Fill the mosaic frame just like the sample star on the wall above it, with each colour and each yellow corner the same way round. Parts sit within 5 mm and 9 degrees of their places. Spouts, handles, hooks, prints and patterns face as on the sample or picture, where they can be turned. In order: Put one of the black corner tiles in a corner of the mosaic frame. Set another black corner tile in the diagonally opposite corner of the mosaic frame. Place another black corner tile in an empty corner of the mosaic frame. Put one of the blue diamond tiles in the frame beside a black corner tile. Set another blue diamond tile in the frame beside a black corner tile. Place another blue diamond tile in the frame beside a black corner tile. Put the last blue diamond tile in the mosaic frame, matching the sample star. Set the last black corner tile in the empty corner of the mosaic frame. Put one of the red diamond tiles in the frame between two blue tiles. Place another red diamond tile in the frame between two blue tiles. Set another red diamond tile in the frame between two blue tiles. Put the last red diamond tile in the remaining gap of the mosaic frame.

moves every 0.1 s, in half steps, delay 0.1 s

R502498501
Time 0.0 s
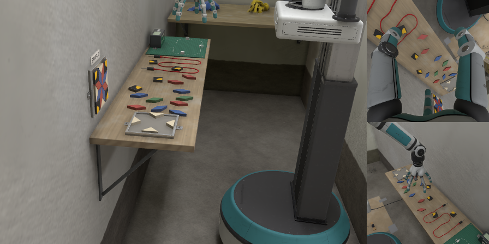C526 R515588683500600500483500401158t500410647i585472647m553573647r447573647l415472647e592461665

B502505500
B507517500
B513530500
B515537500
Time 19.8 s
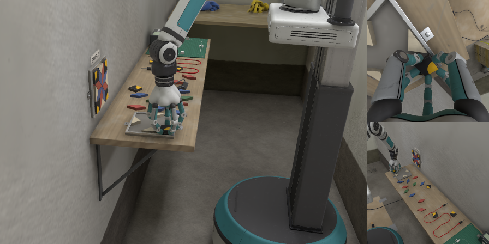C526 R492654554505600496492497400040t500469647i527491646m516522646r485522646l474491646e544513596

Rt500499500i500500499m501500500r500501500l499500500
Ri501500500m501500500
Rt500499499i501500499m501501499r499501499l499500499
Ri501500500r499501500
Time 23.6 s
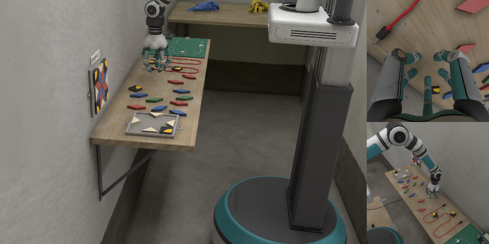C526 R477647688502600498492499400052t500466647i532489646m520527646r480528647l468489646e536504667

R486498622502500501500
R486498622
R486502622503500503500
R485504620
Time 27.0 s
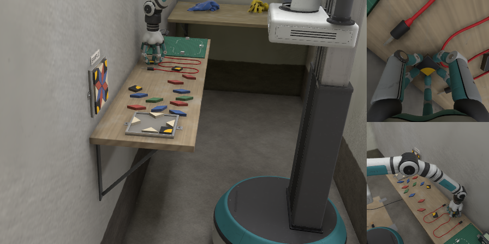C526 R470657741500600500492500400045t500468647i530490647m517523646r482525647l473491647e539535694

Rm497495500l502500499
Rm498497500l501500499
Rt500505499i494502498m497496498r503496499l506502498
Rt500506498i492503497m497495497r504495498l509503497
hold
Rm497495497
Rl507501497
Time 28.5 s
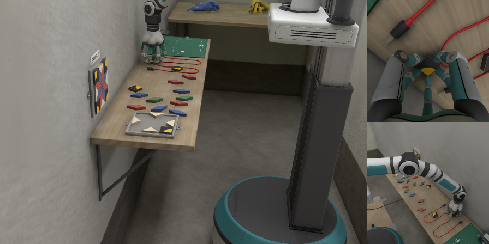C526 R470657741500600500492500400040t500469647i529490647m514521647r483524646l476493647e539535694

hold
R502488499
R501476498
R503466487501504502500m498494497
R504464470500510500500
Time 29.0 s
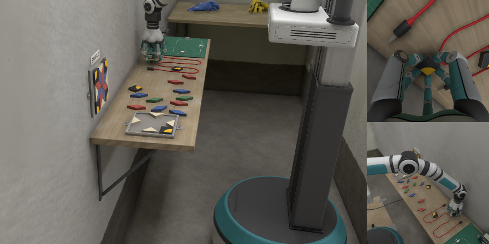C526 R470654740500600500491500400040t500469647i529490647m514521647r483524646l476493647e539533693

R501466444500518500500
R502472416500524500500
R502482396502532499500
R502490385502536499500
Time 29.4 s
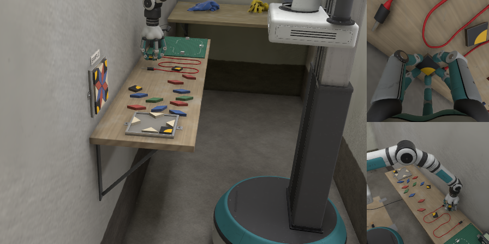C526 R470647726500600500476500403040t500469647i529490647m514520646r483524646l476493647e539521688

R502494379501538502500
R502496379499538502500
R504498381498538501500
R502498381500540500500
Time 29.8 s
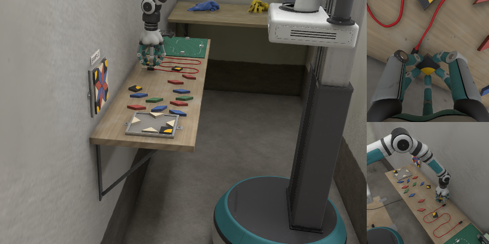C526 R470647700499600501450500413040t500469647i529490647m514521646r483524646l476493647e536510675

R502498381500540500500
R502498381501538502500
R504498381499538502500t500505498m499495498l507501497
R502498381499538502500
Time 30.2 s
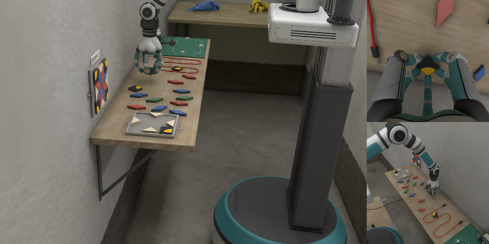C526 R470647674498600503427501432040t500469647i529490647m514521646r483524646l476493647e534505662

R502498381498540501500
R502498381498540501500
R503498383499538502500
R503498383501538502500
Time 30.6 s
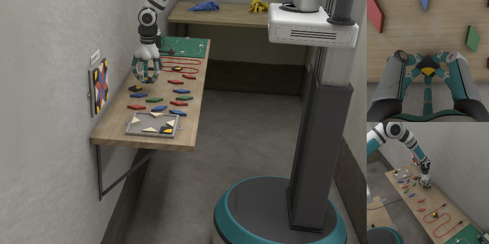C526 R470647648498600503410500456040t500469647i529490647m515521646r483524646l476493647e533503647

R503496383499538502500
R502498381499538502500
R503498383499540502500
R503498383498540501500
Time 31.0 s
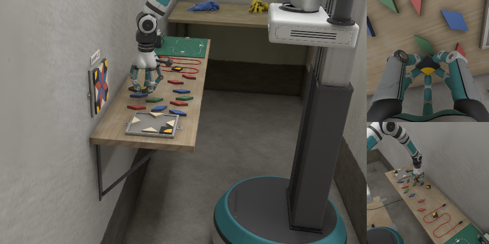C526 R470647622497600504402498483040t500469647i529490647m515521646r483524646l476493647e534504632

R503500383498538501500
R503504385499538502500
R502506394499534502500
R502510410499530502500
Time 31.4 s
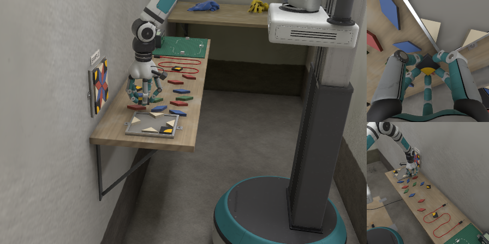C526 R470648596497600504401497512040t500469647i529490647m515521646r483524646l476493647e535508618

R501512437499522502500
R503512464499512502500
R502508485
R501504498498502501500
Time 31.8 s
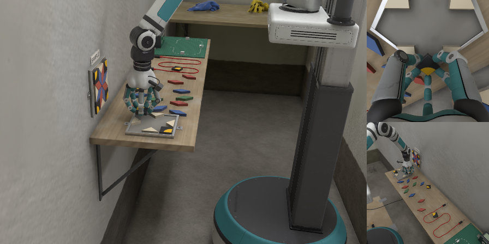C526 R470651584497600505403496525040t500469647i529490647m515521646r483524646l476493647e536513610

hold
Ri493502497r502496498l507500497
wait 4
R503498503
hold
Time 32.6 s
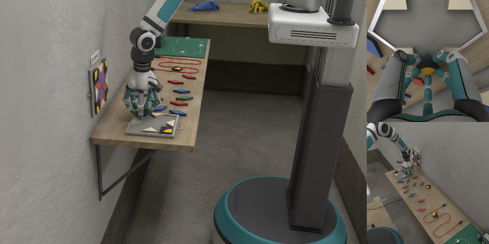C526 R469651584497600504403496526040t500469647i529490646m515521646r483524646l476493647e536514610

hold
hold
R501498504499500498500
R499502504
R499504504498500499500
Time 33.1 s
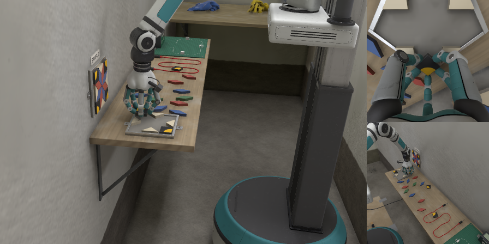C526 R470651584497600504403496526040t500469647i529490646m515521646r483524646l476493647e535514610

R501506502
R502506501
R502504501
R501500504
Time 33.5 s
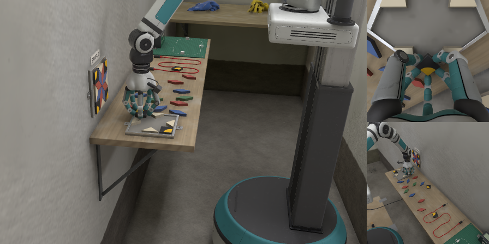C526 R469653585498600503403497526040t500469647i529490646m515521646r483524646l476493647e535516611

R498498507
hold
hold
hold
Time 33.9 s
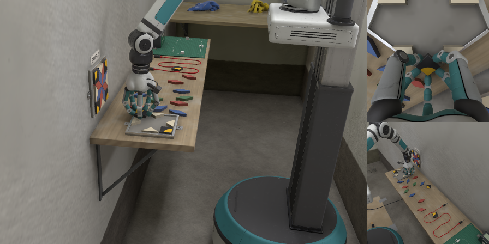C526 R469654585498600503403497526040t500469647i529490646m515521646r483524646l476492647e534516611

Rt500503499i496501499m499498499r501498499l503500499
Rt500499500i499500500m499500500r500499500l501500500
Ri501500500m500501500r500501500l499500500
Rt500499500m501501500r499501500
Ri501500500r499501500l499500500
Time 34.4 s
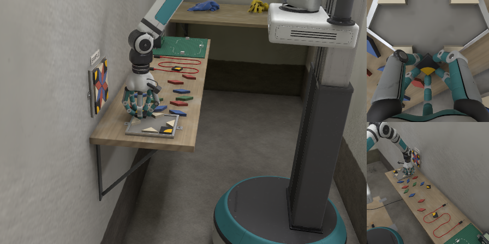C526 R469654585498600503403497526042t500468647i530490647m515521647r482524646l476492647e534516611

Rt500499500m501501500r499501500l499499500
Rt500497500i504498500m503503500r498503500l497499500
Ri503499500m504505500l495498500
Rt500499500i501500500m504505500l493498500
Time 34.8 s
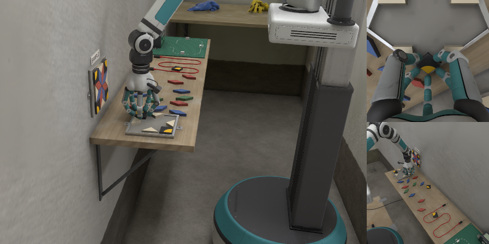C526 R469654585498600503403497526046t500467647i532490647m516523647r481526646l474492647e534516611

hold
Rr500500501
hold
hold
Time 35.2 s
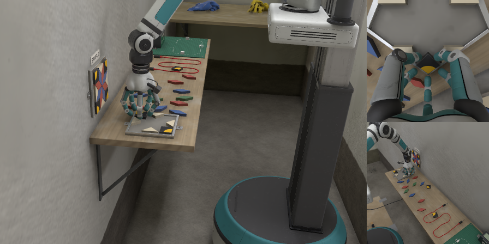C526 R469654585498600503403497526052t500466647i533489647m520528647r480528647l467490647e534516611

R502490501
R501482504
R500476515r500501500
R498474530500498500500
R493476556499494498500
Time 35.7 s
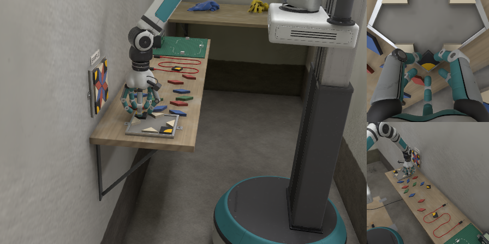C526 R469651586498600503403497526052t500466647i533490647m520528647r480528647l467490647e535514612

R490482584499492498500
R488488605499490498500
R484492616500488500500
R484496621498488501500
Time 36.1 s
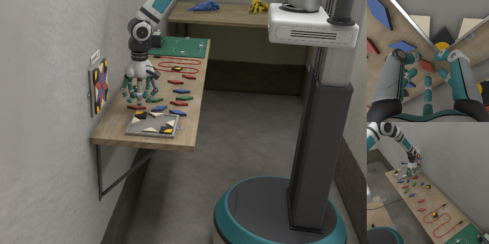C526 R466647603499600502402499520053t500466647i533490647m520528647r480528647l467490647e534509621

R484496623498488499500
R484498623499488498500
R484504621500488500500
R485510610500490500500
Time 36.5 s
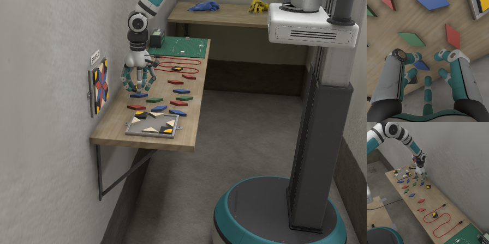C526 R463647629500600501401500511053t500466647i533490647m520528647r480529647l467490647e531508636

R489514594500492500500
R493516566500494500500
R497514540500496500500
R499512519
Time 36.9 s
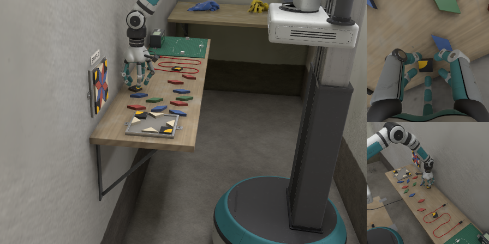C526 R460650649500600500400500504053t500466647i533490647m520528647r480529647l467490647e529512647

R500506506
hold
hold
R506506500500496500500t500499500i501500500m501501500r499500500l499499500
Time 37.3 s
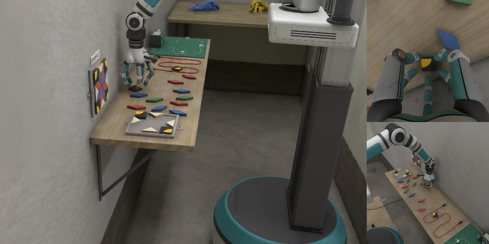C526 R459652651500600500400500503053t500466647i533490647m520528647r480529647l467490647e529514648

R506514500500492500500t500498500i502499500m502502500r498501500l498499500
R506516500500492500500
R504514499m501501500
R502512499
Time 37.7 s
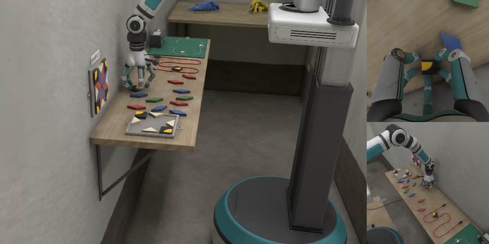C526 R460655651500600500400500499056t500464647i534489647m522530647r478529647l466489647e528516648

R502508501
hold
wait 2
Rt500505500i496501500m498497500r503497500l505502500
Rt500506500i495502500m497496500r504495500l506502500
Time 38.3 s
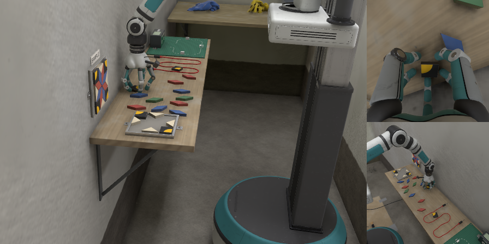C526 R460657651500600500400500499057t500464647i535489647m522530647r478530647l465489647e527517648

Rt500506500i495502500m497496500l506502500
Rt500506500i494502500m497496500r504495500l506502500
R502500501t500506500i494502500m497496500r504495500l506502500
Rt500501499i494502499m500500499r501499499l506502499
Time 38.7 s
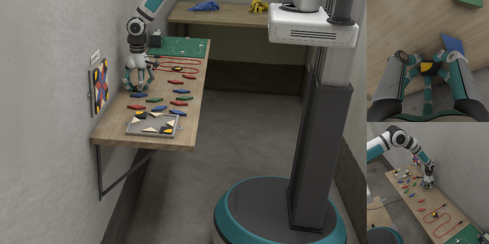C526 R460657651500600500400500499046t500470647i529491647m519526647r481525647l472491647e527517648

Rt500500499i497501499m500500499l506502499
Rt500504499m498498499r503496498l503501499
Rt500507498i494502497m495493498r506492497l506502497
Rt500507498i493503497m494493497r506491497
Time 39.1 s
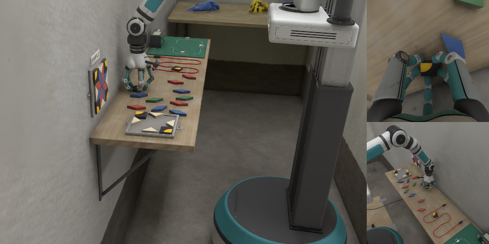C526 R460657651500600500400500499044t500472647i526491647m519525647r482525647l476492647e527517648

Rl506502497
hold
Ri495504498m495494498
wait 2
R502488501
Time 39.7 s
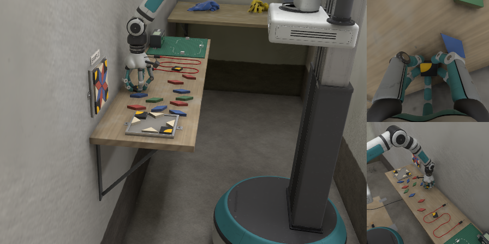C526 R460657651500600500400500499042t500473647i525491646m518524647r482525647l476492647e527517648

R502476499
R508464490500498500500
R516460475501494502500
R527464453499490502500
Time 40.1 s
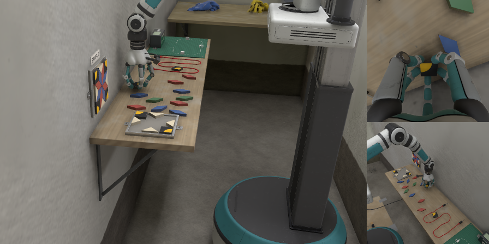C526 R461652649500600500400500498042t500473647i525491646m518524647r482525647l476492647e529514647

R539472431499486502500
R550482411501482502500
R557490399501480502500i496505498l506503497
R559494397501478502500
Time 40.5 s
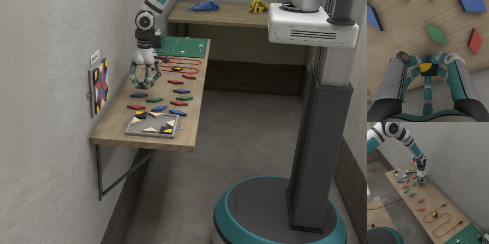C526 R470647633498600500401498486042t500473647i525491646m518524647r482525647l476492647e533504639

R559496397501478502500
R559498397499478502500
R558498395499478504500
R559500397499478504500
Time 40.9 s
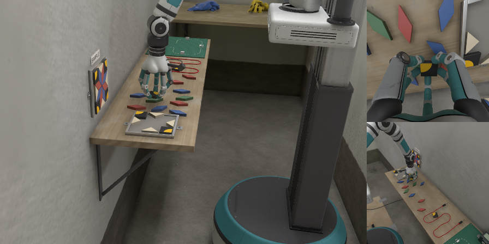C526 R482647610496600500405496470042t500473647i525492646m518524647r482525647l476493647e538499626

R557502397501480502500
R553506407501482502500
R547512421501484502500
R533512445499488502500
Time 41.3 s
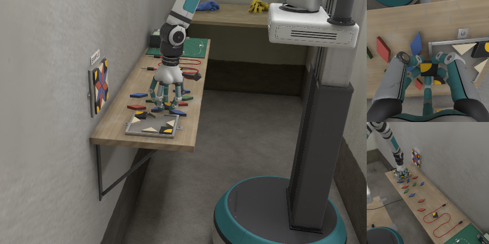C526 R493648588493600501410494456042t500473647i525492646m518524647r482525647l476493647e543498612

R520512467498492501500
R511508487t500504498m494494497
R503504497
hold
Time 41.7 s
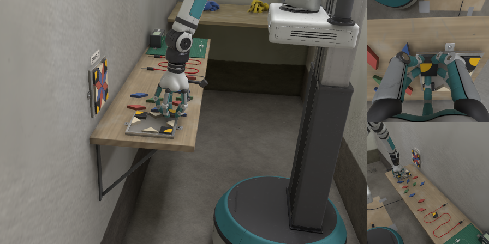C526 R496651581493600500412494452042t500473647i525492646m518525647r482525647l476493647e545500606

hold
hold
R502500501500498500500
R503502503
R503504503502498499500
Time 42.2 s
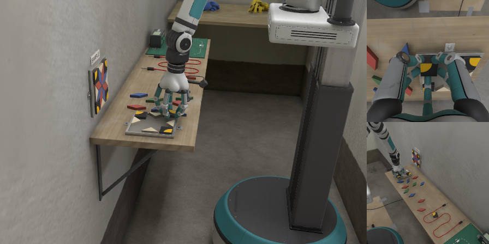C526 R496651581493600500413494452042t500473647i525492646m518525647r482525647l476493647e545500606

R502504501
R502504499
R502502501
R503500503
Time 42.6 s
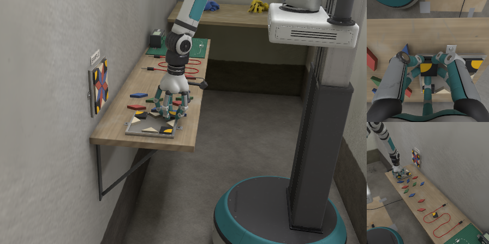C526 R496653581494600501413495451042t500473647i525492646m518525647r482525647l476493647e544501606

R505498505
R505498505
hold
hold
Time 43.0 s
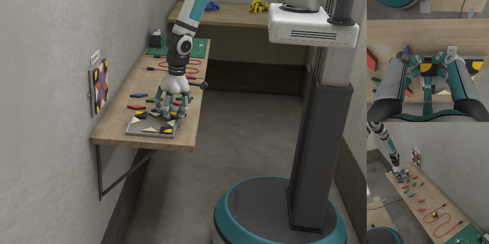C526 R497653582493600501413495451042t500473647i525492646m518525647r482525647l476493647e544501606

Rt500504499r507492496l505504497
Rt500503499i497503499m496495497r505494497l504503498
Rt500501499i499501499m499498499r502498499l501501499
Rt500499500i501500500m500501500r499500500l500499500
Rr499500500
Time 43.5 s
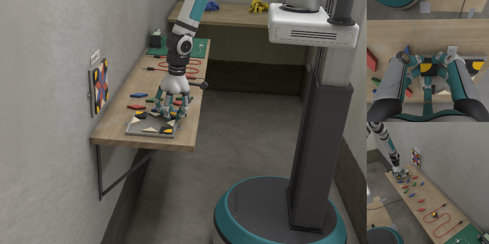C526 R497653582493600501413495451043t500473647i525491646m518525647r481526648l475493647e544501606

Rt500499500i501500500m500501500r499500500l499500500
Rt500499500i501500500m501501500r500501500l499500500
Rt500497500i503499500m502503500r499503500l497499500
Rt500494500i506498500m503504500r497504499l492498500
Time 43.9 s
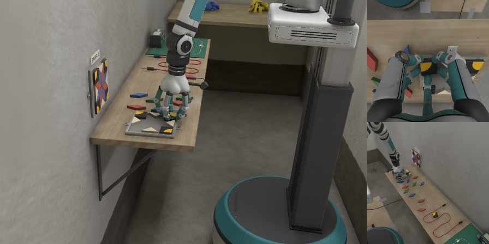C526 R497653582493600501413495451046t500471647i527491647m519526647r480526648l474492647e544501606

Rm502503500r499502499l493498500
Ri504499500m501500500r500500499
Rm500499500l498499500
hold
hold
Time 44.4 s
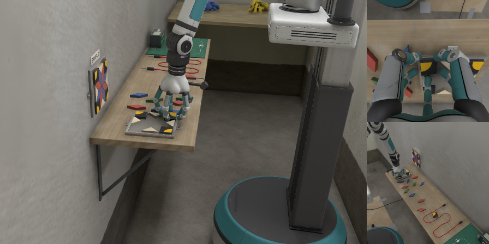C526 R497653582493600501413495451053t500466647i533489647m521528647r479529647l467490647e544501606

hold
R501498498
R502496493
R504496491
R502496491
R502498493
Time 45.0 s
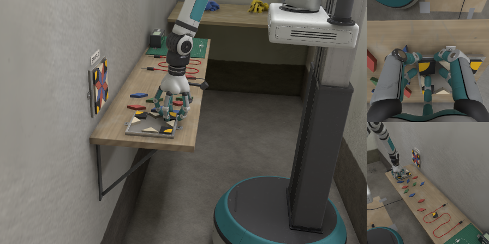C526 R497653581493600501413495451053t500466647i533489647m521528647r479529647l467490647e545501605

R501498496
hold
R502498501
hold
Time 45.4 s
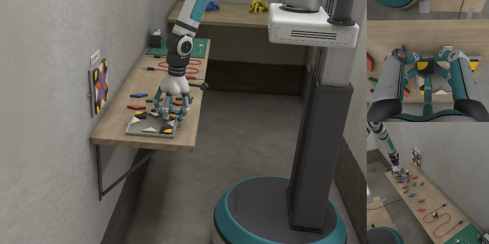C526 R497653579493600501413495451053t500466647i533489647m521528647r479529647l467489647e545501605

hold
R502490501t500502500i498501500m498498500r501499500l502501500
R503484503t500505500i495502500m497495500r503496500l505502500
R504478513500498500500
R505476532500496500500t500501500i499500500m499499500r501498500l501500500
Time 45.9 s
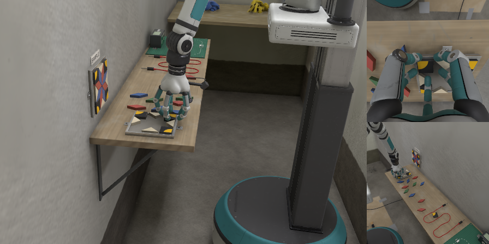C526 R497651579493600501413495451050t500468647i531490647m519527647r480527647l469490647e545500605

R508480560499492498500t500504499i495502498m496495498r503495498l506501498
R509484585499488498500t500501500i499500500m499499500r501498500l501500500
R513488608501484498500l501500500
R515492622501482496500
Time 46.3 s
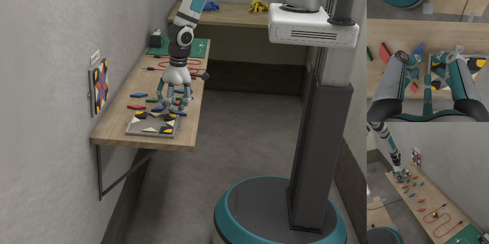C526 R498648591494600500416495446040t500472646i527492646m516522646r483523646l473491646e545495612

R516496626501480496500
R516498626501480498500
R514500625501480498500
R516504624501482496500
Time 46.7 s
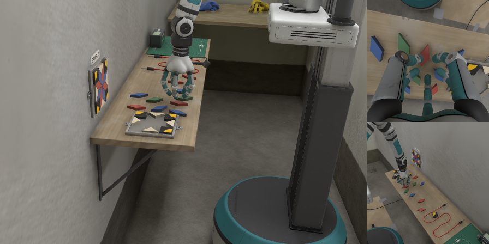C526 R502647618497600500425497434041t500471647i528491647m517523647r483523647l473491646e543490627

R515510614501484496500
R513514598501484498500
R508518568502488499500
R507516542502494499500
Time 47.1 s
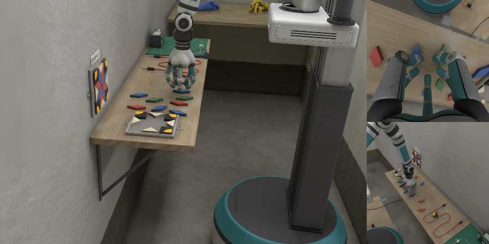C526 R505649642500600499434499425041t500471647i528491647m517523647r483523647l473491646e541491643

R503510518
R502506506
hold
hold
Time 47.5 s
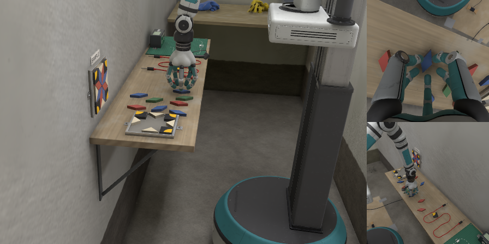C526 R505652647500600500436500423041t500471647i528491647m517523647r483523647l473491646e540493646

hold
R502506501
R502514501
R502516499
